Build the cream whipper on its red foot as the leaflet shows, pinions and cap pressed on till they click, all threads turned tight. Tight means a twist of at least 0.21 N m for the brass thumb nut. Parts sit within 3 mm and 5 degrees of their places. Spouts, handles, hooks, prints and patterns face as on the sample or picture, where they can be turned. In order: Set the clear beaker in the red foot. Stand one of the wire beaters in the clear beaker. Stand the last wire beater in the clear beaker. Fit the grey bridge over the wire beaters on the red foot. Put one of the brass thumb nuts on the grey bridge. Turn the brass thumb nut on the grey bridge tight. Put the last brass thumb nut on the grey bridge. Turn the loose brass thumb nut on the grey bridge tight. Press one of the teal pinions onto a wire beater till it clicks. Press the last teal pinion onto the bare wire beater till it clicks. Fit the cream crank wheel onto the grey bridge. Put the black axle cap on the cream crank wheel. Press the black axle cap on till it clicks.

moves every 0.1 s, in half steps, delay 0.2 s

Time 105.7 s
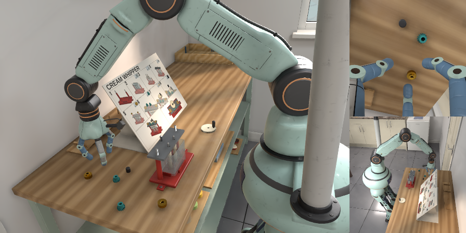C529 R430631425501600500452500412056t500464646i531518647m469518646e494513414

R479508501502464501500
R477510502502464501500
R471512504500466500500
R469512505500470500500
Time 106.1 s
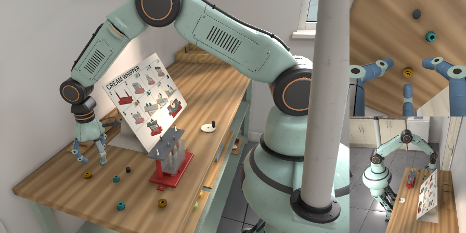C529 R425633425501600500478500402056t500464646i531518647m469518646e491517414

R469512505500478500500
R471510504500488500500
R484508501500494500500
R494502499
